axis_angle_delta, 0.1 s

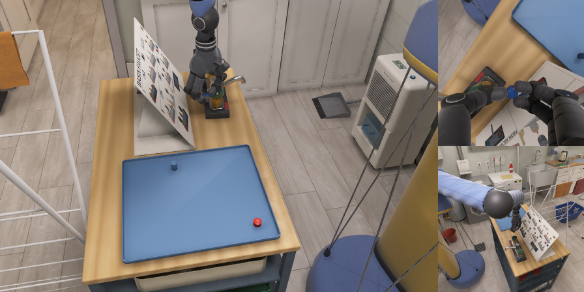R 583 -472 118, 0 0 -100, 90 44 0, 10, tips 0 -18 159, 15 14 160, -15 15 160. Camera 881 475 837, -25 -68 -69, -94 34 0

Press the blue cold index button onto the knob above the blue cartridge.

position: -2.1 -4.9 1.1; rotation: -0.74 0.65 -0.17 0.4; gripper: 0.0; thumb: 0.0 0.4 -0.2; index: 0.0 -0.4 -0.3; middle: 0.0 -0.4 -0.2
